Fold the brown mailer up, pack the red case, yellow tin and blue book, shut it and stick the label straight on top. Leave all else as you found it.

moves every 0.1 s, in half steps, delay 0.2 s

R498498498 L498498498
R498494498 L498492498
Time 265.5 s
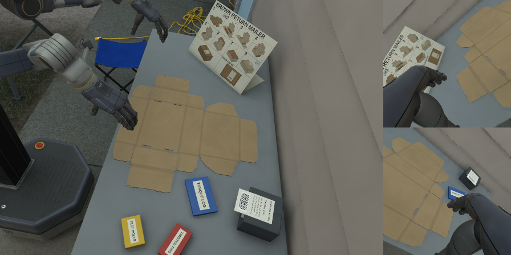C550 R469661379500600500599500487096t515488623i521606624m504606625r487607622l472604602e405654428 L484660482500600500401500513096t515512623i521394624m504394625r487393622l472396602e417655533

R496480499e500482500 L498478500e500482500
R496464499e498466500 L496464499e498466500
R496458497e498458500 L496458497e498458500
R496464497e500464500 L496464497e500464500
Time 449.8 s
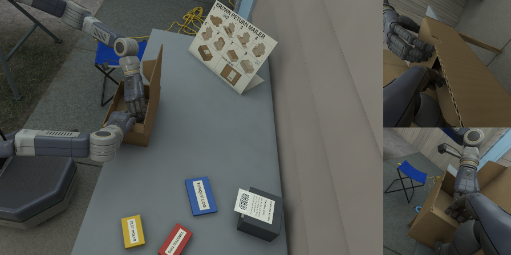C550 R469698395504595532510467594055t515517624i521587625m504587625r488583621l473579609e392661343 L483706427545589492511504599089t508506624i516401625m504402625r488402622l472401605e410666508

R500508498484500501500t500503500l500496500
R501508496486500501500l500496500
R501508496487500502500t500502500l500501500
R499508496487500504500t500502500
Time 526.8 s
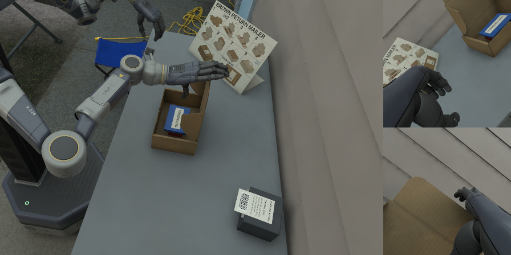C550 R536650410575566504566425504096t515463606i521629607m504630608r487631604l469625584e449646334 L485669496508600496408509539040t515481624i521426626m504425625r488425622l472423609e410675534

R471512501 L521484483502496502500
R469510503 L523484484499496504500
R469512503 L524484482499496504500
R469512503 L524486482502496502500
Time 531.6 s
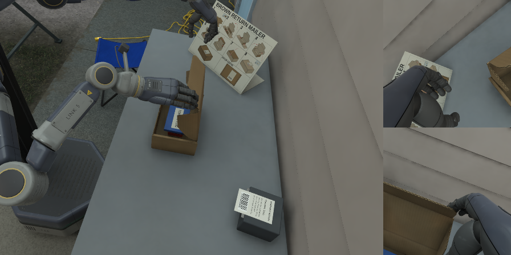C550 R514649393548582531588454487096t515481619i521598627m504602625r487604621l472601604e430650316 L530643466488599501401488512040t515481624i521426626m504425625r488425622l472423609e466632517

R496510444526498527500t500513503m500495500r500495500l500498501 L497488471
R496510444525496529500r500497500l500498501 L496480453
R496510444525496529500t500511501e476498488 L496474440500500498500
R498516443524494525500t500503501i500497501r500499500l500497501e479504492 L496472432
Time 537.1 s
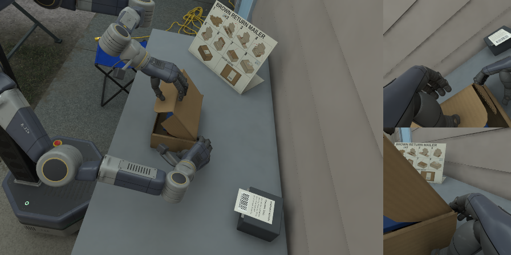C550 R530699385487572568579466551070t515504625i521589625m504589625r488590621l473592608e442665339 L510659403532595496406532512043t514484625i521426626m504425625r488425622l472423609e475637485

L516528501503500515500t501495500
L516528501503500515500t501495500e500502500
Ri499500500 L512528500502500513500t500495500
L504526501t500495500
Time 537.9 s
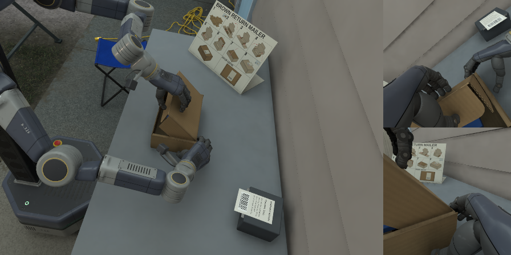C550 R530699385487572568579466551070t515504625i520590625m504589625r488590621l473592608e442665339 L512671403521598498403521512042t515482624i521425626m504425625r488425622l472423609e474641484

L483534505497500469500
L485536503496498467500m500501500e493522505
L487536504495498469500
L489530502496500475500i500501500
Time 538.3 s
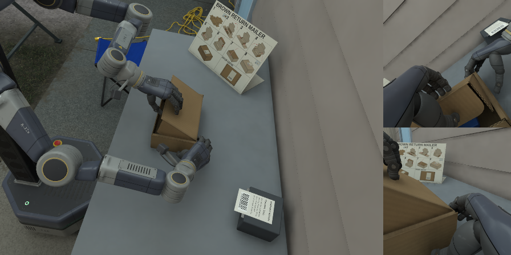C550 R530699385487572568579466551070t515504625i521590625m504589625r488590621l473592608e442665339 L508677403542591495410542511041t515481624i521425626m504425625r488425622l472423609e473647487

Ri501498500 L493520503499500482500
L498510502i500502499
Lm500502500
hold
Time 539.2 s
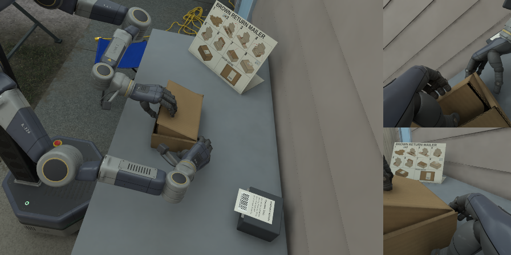C550 R530699385487572568579466551070t515504625i521590626m504589625r488590621l473592608e442665339 L506682404557582493419558510043t515482624i521424625m504423625r488423622l472421609e471652487

L481504505502502500500t500502500
Ri500501500 L483508503501502508500t500502500
Ri500502500 L487516502502500513500i499502500m500502500e500500500
L491522503502500511500
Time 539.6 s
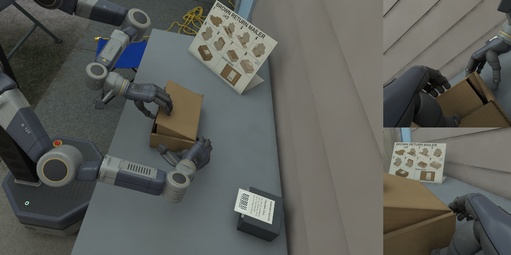C550 R530699385487572568579466552069t515504625i521587625m504589625r488590621l473592608e442665339 L502682404559580492420559510050t516484624i522419625m504419625r488420622l472418609e470653487

L494524501501500506500m500503500
L496524501
L496524501i500502501m500503500
L496524501i500501500
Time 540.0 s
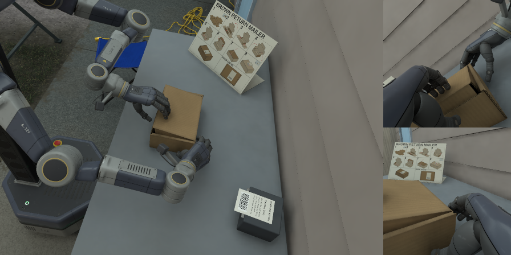C550 R530699385487572568578466552070t515504625i521589625m504589625r488590621l473592608e442665339 L500687404553585493416553511050t515485624i521420625m504420625r488420622l472418609e470654487

L496518501
L498508502
Li500499500
hold
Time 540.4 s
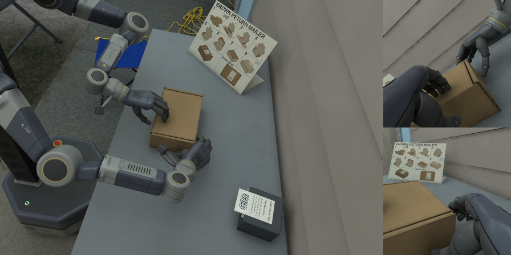C550 R530699385487572568578466552070t515504625i521589625m504589625r488590621l473592608e442665339 L499692404553585493416553511049t515485624i521422625m504420625r488420622l472418609e469657487

Lm500503500
L498500502
hold
R501496496t500505500i500492500m500492500r500492500l500490501
R509492485t500510500i500488500m500488500r500488500l500485501
R514488480498504502500i500488500m500488500r500488500l500486500
R511488486494510501500t500509500i500488500m500488500r500488500l500489500
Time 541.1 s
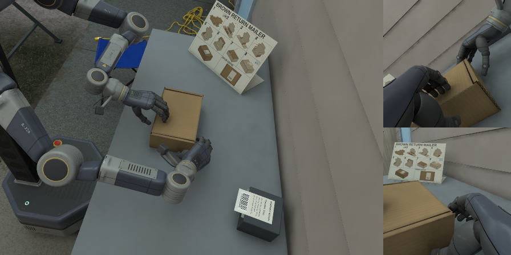C550 R531699384487572568578466552064t515506625i521585625m504586625r488586621l473586609e442665339 L499692404553585493416553511050t515485624i521421625m504420626r488420622l472418609e469657487

R504486489487516502500t500509500i500488500m500488500r500488500l500495500
R502480488485524503500t500509500i500495500m500495500r500495500l500495500
R502478488483528503500t500510500i500495500m500495500r500495500l500496500
R502478488481530505500t500507498i500495499m500497499l500497500 Lm501503499
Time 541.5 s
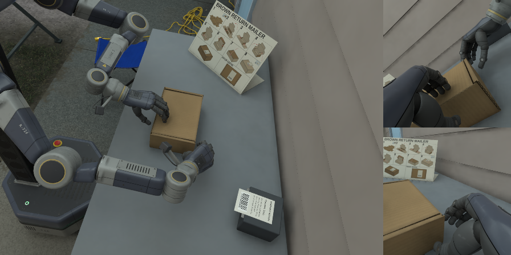C550 R534696380492576565584470546037t515518625i521570625m504570625r488571621l473573609e441664336 L499692404553585493416553511049t515485624i521421625m504421626r488420622l472418609e469657487

R502478488481532505500t500502500i500498500m500497500
R504476489481532503500t500507498i500497499m500498499e482478464
R504476491481530503500t501517496i500493498m500496499 Lm500501499
R504478491481530505500t500502500i500499500m500499500
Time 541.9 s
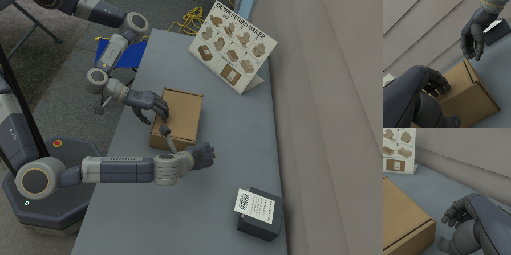C550 R535692377503584554593478529026t515525624i521566625m504567625r488568621l473569609e434664329 L499692405553585493416553511049t515485624i521421625m505422625r488420622l472418609e469657487

R504478491481532505500t500496501i500503501m500501501
R504478489481532505500 Lm499500500
R504478489481530505500
R504478491481530505500 Lm499500501
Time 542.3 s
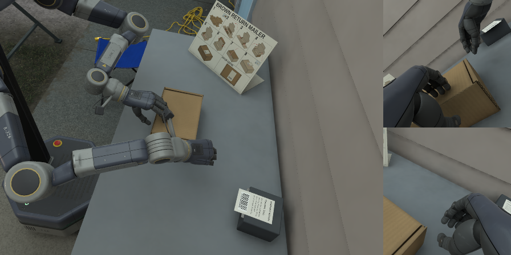C550 R537688373511591539598484509021t515530624i521565625m504566625r488568621l473569609e433657322 L499692404553585493416553511049t515485624i521421625m504422624r488420622l472418609e469657487

R506478491481530503500
R506478487480532500500e525464507 Lm500499501
R509478481481528495500e521470506
R512480476483522483500
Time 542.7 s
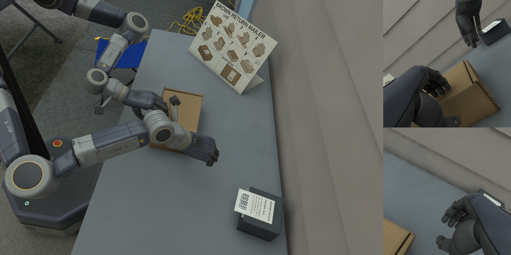C550 R538684370516596523598486489024t515527624i521567625m504566625r488568621l473569609e436650321 L499692404553585493416553511049t515485624i521421625m504422625r488420622l472418609e469657487

R511484472482516474500
R512488468483510471500
R512490468486508467500 Lm501500500
R512490468486508467500e478530496
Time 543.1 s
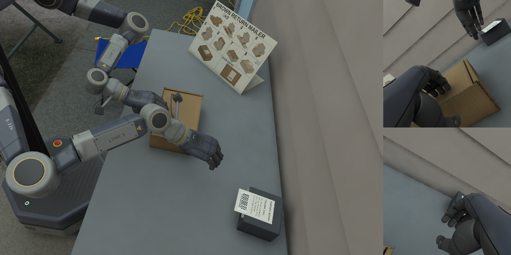C550 R542680363532595506593471476024t515527624i521567625m504566625r488568621l473569609e437647321 L499692405553585493416553511049t515485624i521421625m504421625r488420622l472418609e469657487

R514488468484506467500
R514488468484506467500
R514490468484508467500 Lm499500500
R514490466484508467500
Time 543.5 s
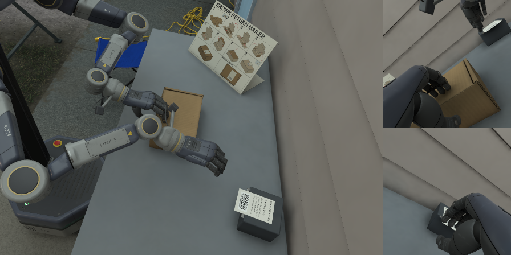C550 R545677356551586495583449476024t515527624i521567625m504566625r488568621l473569609e432654320 L499692404553585493416553511049t515485624i521421625m505421625r488420622l472418609e469657487

R514490468484508467500e484546520
R514490468486508467500
R513492472487506471500
R510494477488506476500
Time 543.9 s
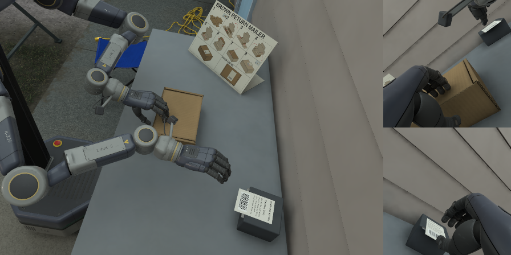C550 R550674347572567481564426480024t515527624i521567625m504566625r488568621l473569609e428664323 L499692404553585493416553511049t515485624i521421625m504421625r488420622l472418609e469657487

R507494485491504482500
hold
hold
hold
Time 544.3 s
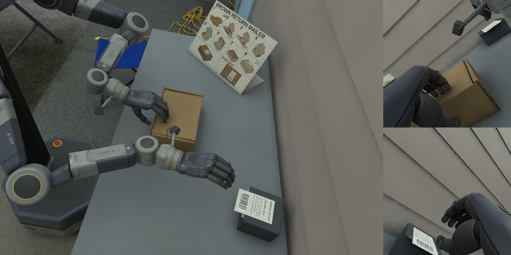C550 R553673343580554474551416483024t515527624i521567625m504566625r488568621l473569609e426671327 L499692404553585493416553511049t515485624i521421625m504421625r488420622l472418609e469657487

R498498502
hold
hold
R498498500 L500500500
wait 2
Lm501500500
hold
R502506500
R507526497
R509546494
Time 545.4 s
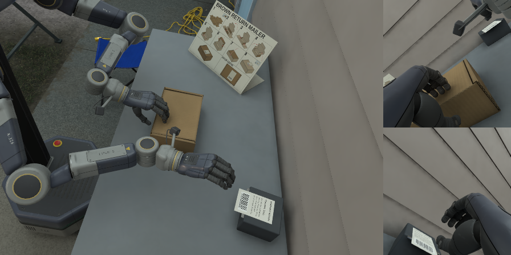C550 R553673342581553474551415483024t515527624i521567625m504566625r488568621l473569609e426671327 L499692404553585493416553511049t515485624i521421625m504420625r488420622l472418609e469657487

R512558492e509508518
R512554492e514502515
R511538494
R513522494
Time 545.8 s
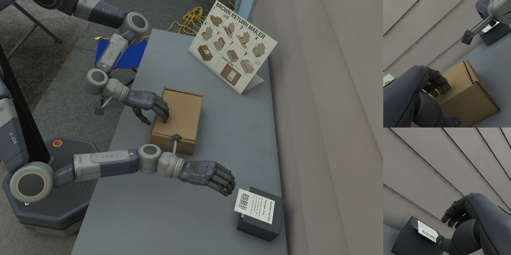C550 R555682340580553474551415483024t515527624i521567625m504566625r488568621l473569609e427673330 L499692404553585493416553511049t515485624i521421625m504420625r488420622l472418609e469657487

R519510493
R524504492 Lm499501500
R523500494
R521498494
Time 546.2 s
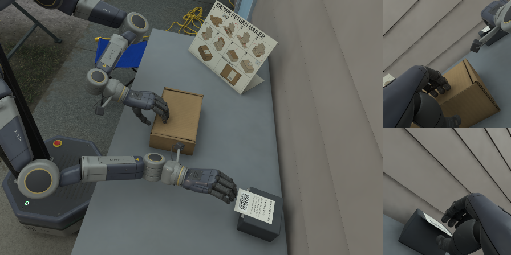C550 R559688339581553474551415484024t515527624i521567625m504566625r488568621l473569609e430672332 L499692404553585493416553511050t515485624i521421625m504420625r488420622l472418609e469657487

R522498492
R521498494
R521496496
R515496497
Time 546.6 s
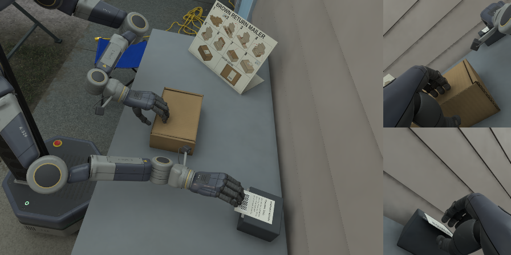C550 R564689337581553474551415483024t515527624i521567625m504566625r488568621l473569609e435669334 L499692404553585493416553511049t515485624i521421625m504420625r488420622l472418609e469657487

R506498499
hold
Lm501501500
hold
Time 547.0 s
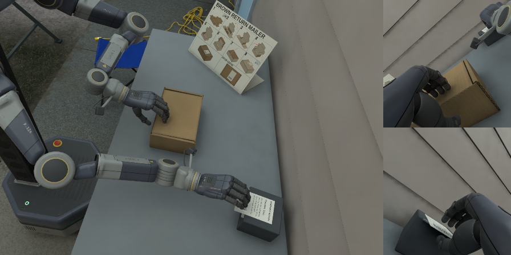C550 R568689336581553474551415483024t515527624i521567625m504566625r488568621l473569609e439667336 L499692404553585493416553511049t515485624i521421625m504420625r488420622l472418609e469657487

Rt500504500i500495500m500495500r500495500l500495500
hold
Ri500495500m500495500r500495500l500495500
Rt500503500i500495500m500494500r500495500l500495500
Rt500503500i500495500m500495500r500495500l500495500 Lm500501500
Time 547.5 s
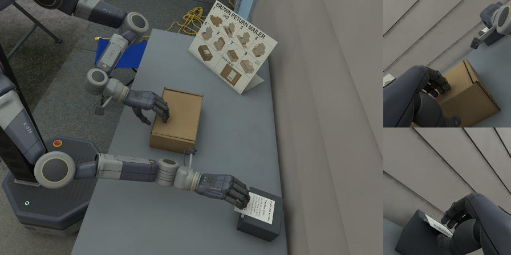C550 R568689336581553474551415483018t515530624i521563625m504563626r488564622l473566609e439667336 L499692404553585493416553511049t515485624i521421625m504420625r488420622l472418609e469657487

Ri500495500m500494500r500495500l500495500
Rt499503501i500494500m500494500r500495500l500495500
Rt499503501i500495500m500494500r500495500l500495500
Rt500504500i500494500r500495500l500495500
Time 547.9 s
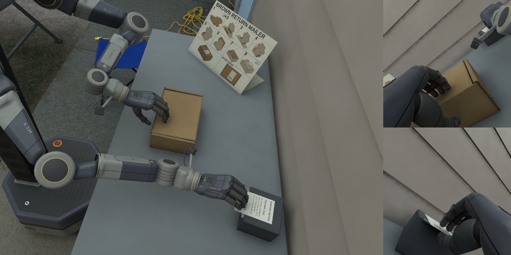C550 R568689336581553474551415483008t516533624i521557626m504556626r488558622l473560609e439667336 L499692404553585493416553511049t515485624i521421625m504420625r488420622l472418609e469657487

Rt500506500m500499500r500495500l500496500
Rt500505499i500497499m500498499r500493500l500493500
R498498502t501513496i499494497m500495498 Lm499501499
Rt502519492i499490495m501492496
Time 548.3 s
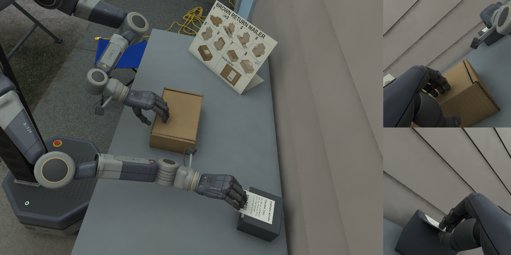C550 R568689336581553474551415484001t515536625i521552626m504553626r487552622l473554609e439667336 L499692404553585493416553511049t515485624i521421625m504420625r488420622l472418609e469657487

Rt502521491i499489495r501495498
Ri499488495m501491496r501494497 Lm500501500
hold
hold
